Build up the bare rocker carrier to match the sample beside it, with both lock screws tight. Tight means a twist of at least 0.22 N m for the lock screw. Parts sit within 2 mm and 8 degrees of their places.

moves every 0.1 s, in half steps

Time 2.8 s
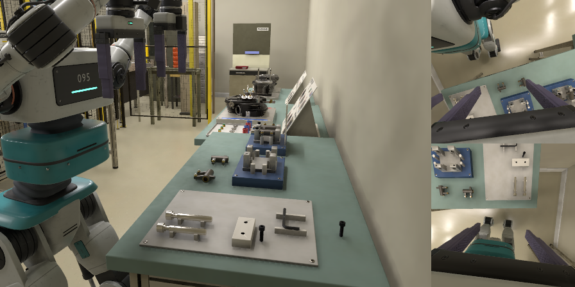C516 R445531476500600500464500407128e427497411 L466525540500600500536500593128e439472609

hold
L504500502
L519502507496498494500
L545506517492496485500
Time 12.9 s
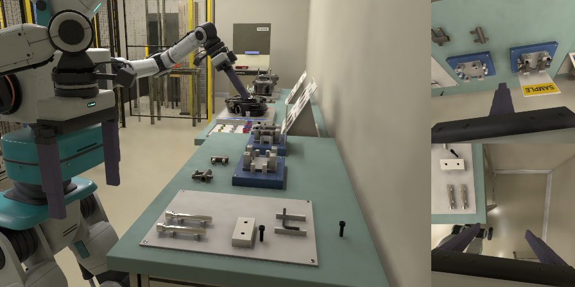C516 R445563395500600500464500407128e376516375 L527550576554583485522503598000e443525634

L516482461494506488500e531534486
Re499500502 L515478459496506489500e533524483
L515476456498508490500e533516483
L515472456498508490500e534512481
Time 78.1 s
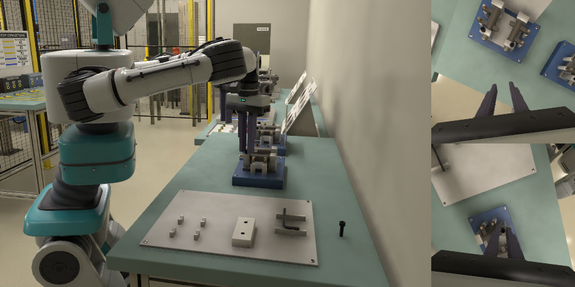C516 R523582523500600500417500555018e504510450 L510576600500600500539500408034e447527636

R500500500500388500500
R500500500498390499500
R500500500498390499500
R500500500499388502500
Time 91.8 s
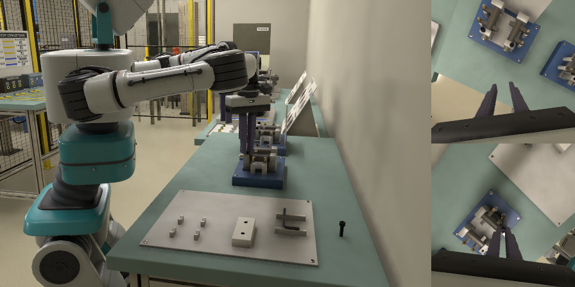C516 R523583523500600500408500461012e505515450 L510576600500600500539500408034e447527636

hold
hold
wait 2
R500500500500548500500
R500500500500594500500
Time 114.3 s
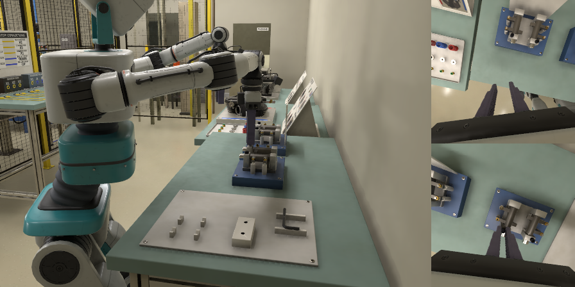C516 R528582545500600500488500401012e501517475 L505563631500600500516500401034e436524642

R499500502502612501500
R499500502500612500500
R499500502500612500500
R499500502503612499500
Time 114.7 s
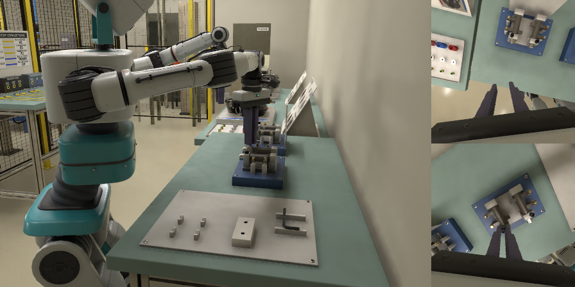C516 R528583545500600500424500435012e500516476 L505563631500600500516500401034e436524642

R501500503503612499500
R501500503502612501500
R501500503502612501500e497486501
R501500503501612498500
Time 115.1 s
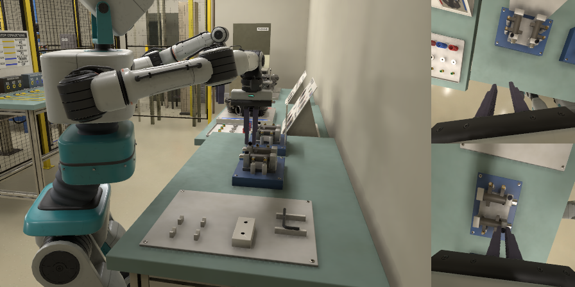C516 R528583545500600501401500515012e500514475 L505563631500600500516500401034e436524642

R501500503501612498500
R502500501501610498500 L500502500
R500500500503612499500
R500500500503612499500
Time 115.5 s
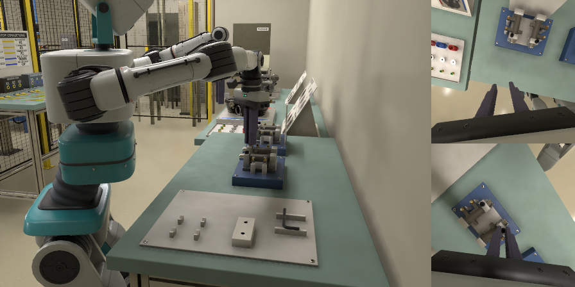C516 R528583545501600500447500585012e500511475 L505563630500600500516500401034e436524642

R500500500500612500500
R500500500500612500500
R500500500502612501500
R500500500502612501500
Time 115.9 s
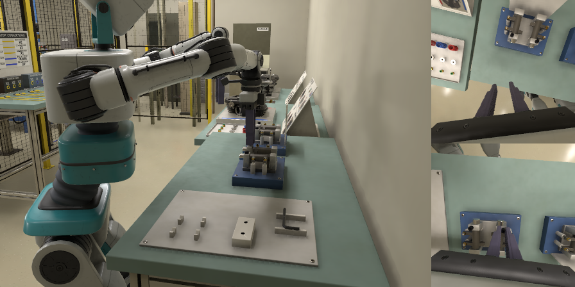C516 R528583545501600500539499592012e499509476 L505563631500600500516500401034e436524642

R500500500500612500500
R500500500500612500500
R500500500500612500500
R499500502500604500510e490484506
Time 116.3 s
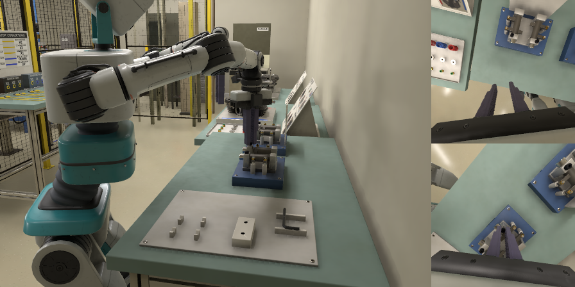C516 R528583545501600500595500530012e498507477 L505563630500600500516500401034e436524642

R500500500500564500506
R500500500500522500500
hold
hold
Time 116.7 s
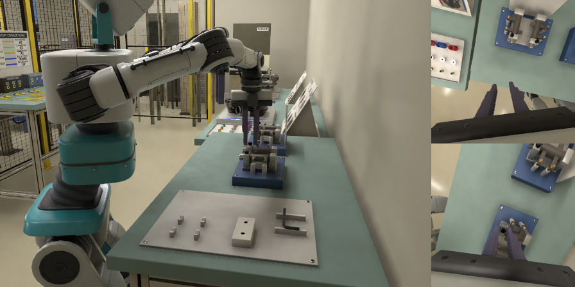C516 R528583545500600499600500502018e497506478 L505563631500600500516500401034e436524642

hold
R500500500500492500500
R502500501500452500500
R502502501500410500500
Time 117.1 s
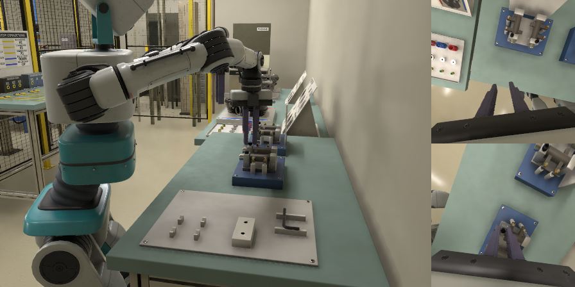C516 R528583545501600499598500518018e497506478 L505563631500600500516500401034e436524642

R500502500500392500500
R500500500500388500500
R500498500498388499500
R500500500498388499500
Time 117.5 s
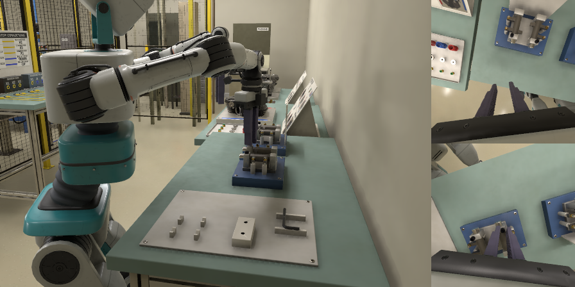C516 R528583545501600500561499579018e499509476 L505563630500600500516500401034e436524642

R500502500500388500500
R500500500500388500500
R500500500500388500500
R500500500498388499500
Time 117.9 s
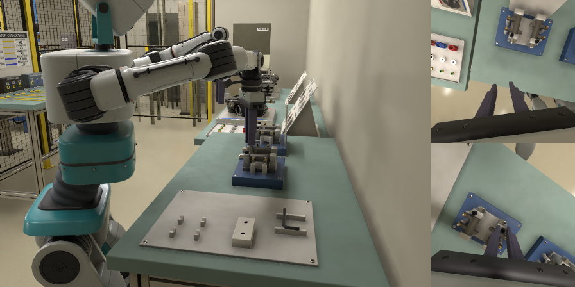C516 R528583545501600501469500595018e500512475 L505563630500600500516500401034e436524642

R500500500498388499500
R500500500500388500500
R500500500500390500500
R500500500498390499500
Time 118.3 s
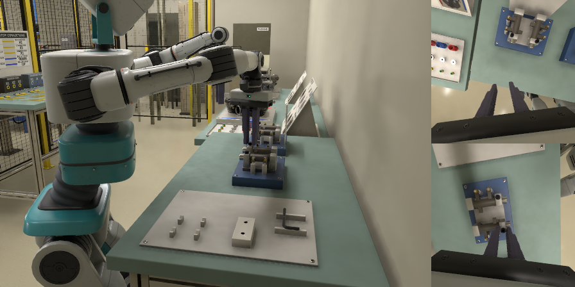C516 R528583545501600501413500549018e500514475 L505563631500600500516500401034e436524642

R499500502497388501500
R499500502499388502500
R500502500500388500500
R501500498500388500500
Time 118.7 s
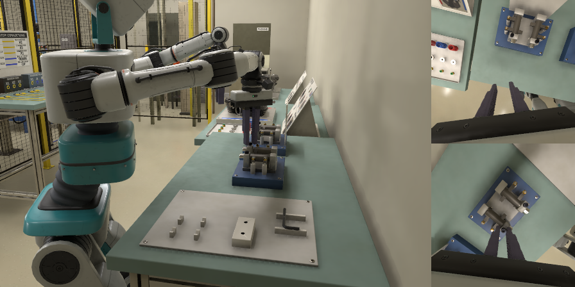C516 R528583545500600501406500466018e501516475 L505563631500600500516500401034e436524642

R500500500498388499500
R499500502498388499500
R498500499500388500500
R501500498500388500500
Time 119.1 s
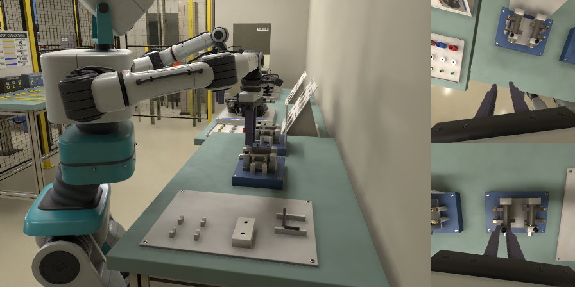C516 R528583545500600501475501403018e501517475 L505563631500600500516500401034e436524642

R500500500498388499500
R499500502498388499500
R500500500497388501500
R501500498497396501482
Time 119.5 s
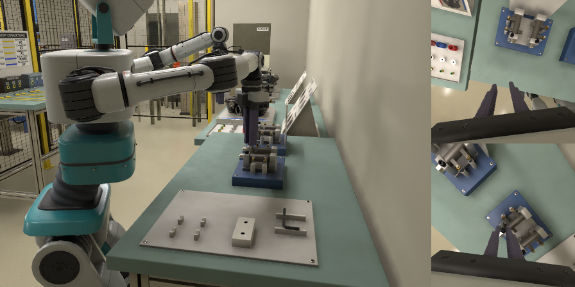C516 R528583545500600500557500418018e501518475 L505563631500600500516500401034e436524642

R500500500500436500500
hold
R500500500500498500500
hold
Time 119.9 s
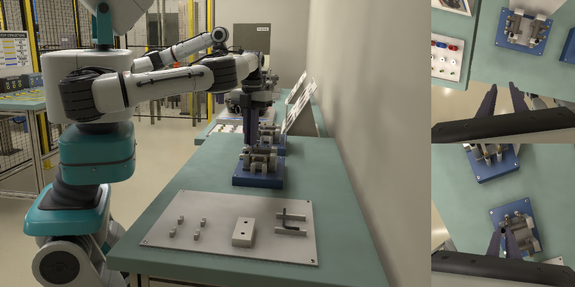C516 R528583545500600500578500437012e501519476 L505563630500600500516500401034e436524642

hold
hold
hold
R500500500500546500500
R500500500500594500500e498492499
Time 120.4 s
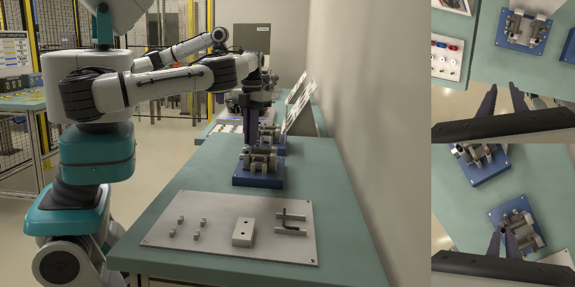C516 R528583545500600500560500420012e501519476 L505563631500600500516500401034e436524642

R500502500500612500500
R500502500500612500500
R499500502500612500500
R499500502500612500500
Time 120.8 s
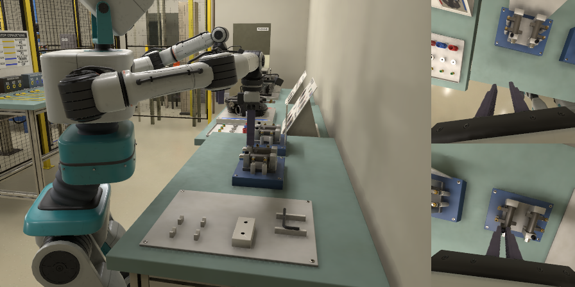C516 R528583545500600499479499402012e501517476 L505563630500600500516500401034e436524642

R499502502501612498500
R499502502503612499500
R499502502503612499500
R499500502502612501500e498488499
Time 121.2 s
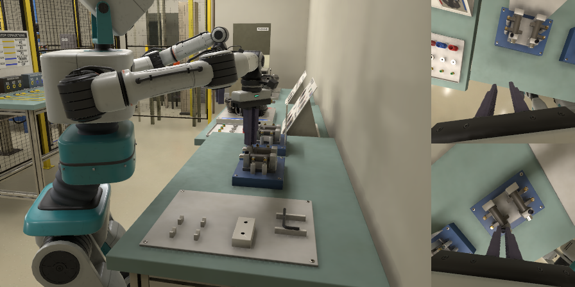C516 R528583545500600500418500443012e501516475 L505563630500600500516500401034e436524642

R499500502502612501500
R499502502500612500500
R499502502500612500500
R499502502500612500500
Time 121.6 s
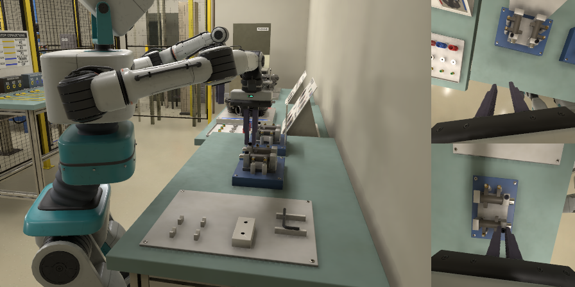C516 R528583545500600500406500535012e500514476 L505563630500600500516500401034e436524642

R499502502502612501500
R499502502503612499500
R499502502501612498500
R499502502500612500500
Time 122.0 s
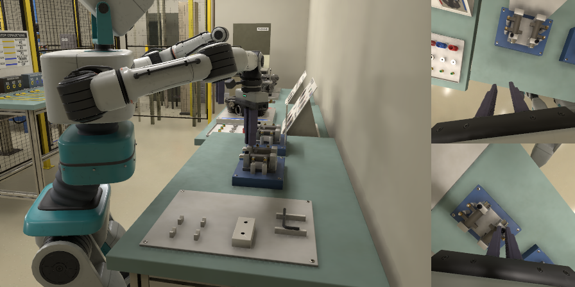C516 R528583545501600500466500594012e500512475 L505563630500600500516500401034e436524642

R500502500500612500500
R499502502502610501500
R499502502502610501500
R499502502500612500500e493484505
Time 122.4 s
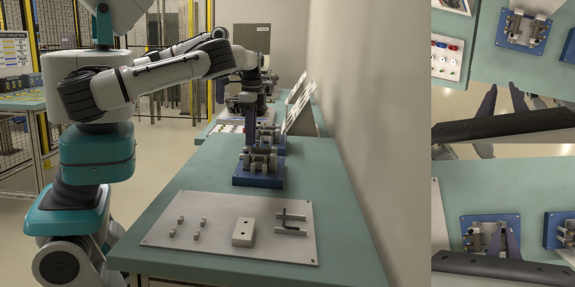C516 R528583545500600500548499588012e499510476 L505563630500600500516500401034e436524642

R500502500500612500500
R500502500500612500500
R500502500500612500500
R500502500500604500510
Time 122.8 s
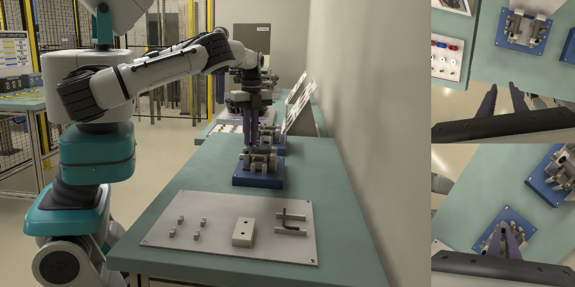C516 R528583545501600500598500522012e498507477 L505563630500600500516500401034e436524642

R500500500500564500506
R500500500500522500500
hold
hold
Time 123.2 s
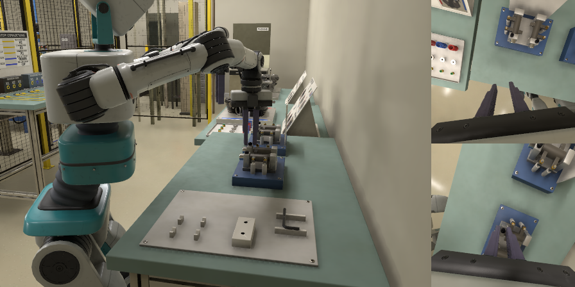C516 R528583545500600500600500503018e497506477 L505563631500600500516500401034e436524642

R502500501
R502500501500492500500
R500500500500454500500
R500500500500410500500
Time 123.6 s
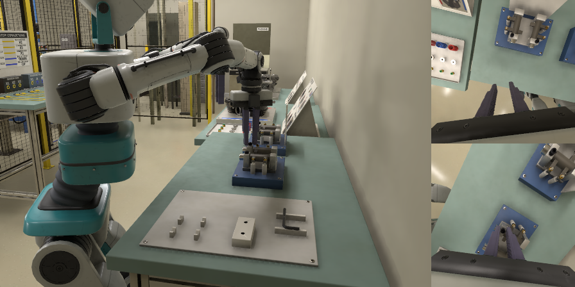C516 R528583545500600500596500528018e498507477 L505563631500600500516500401034e436524642

R500500500500392500500
R500500500500388500500
R500502500500388500500
R500500500500388500500
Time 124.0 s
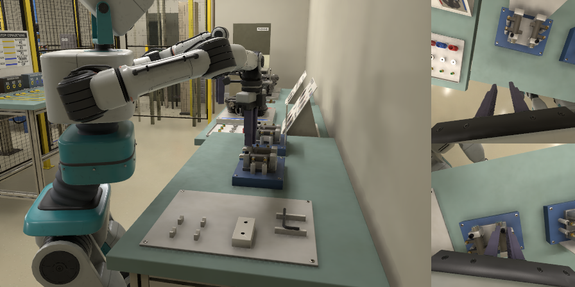C516 R528583545500600500542499591018e499510476 L505563631500600500516500401034e436524642

R500500500500388500500
R500500500498388499500
R500500500500388500500
R500500500500388500500
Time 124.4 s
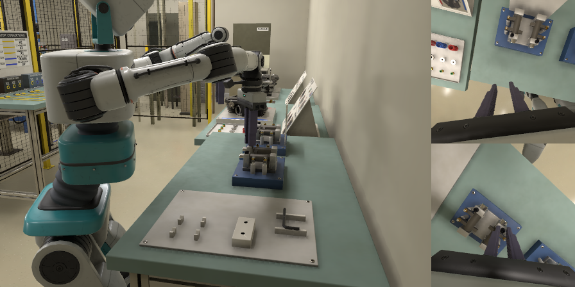C516 R528583545500600501459499591018e500512476 L505563631500600500516500401034e436524642

R500500500500388500500
R500500500500388500500
R500500500500388500500
R500500500500388500500
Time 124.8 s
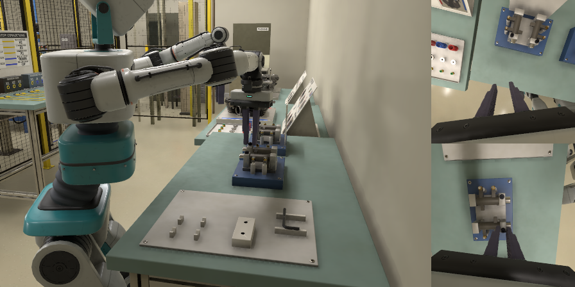C516 R528583545500600501407500538018e500514475 L505563631500600500516500401034e436524642

R500500500500388500500
R500502500498390499500
R500500500498388499500
R500500500500388500500
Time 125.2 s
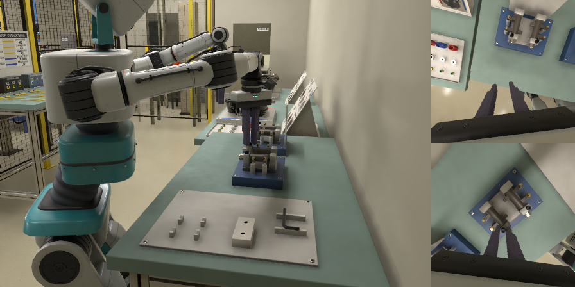C516 R528583545500600500416500445018e501516475 L505563631500600500516500401034e436524642

R501500498499388502500
R500500500499388502500
R499500502500388500500
R500500500500388500500
